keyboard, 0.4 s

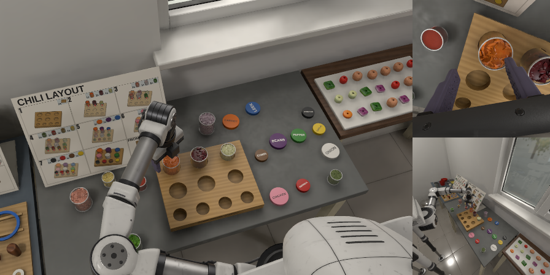R -91 1051 595, 0 100 0, 65 -1 76, 63. Base. Camera 1165, 2 84 54, 100 -3 0

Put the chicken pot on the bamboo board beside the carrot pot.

> a87 f4 s32
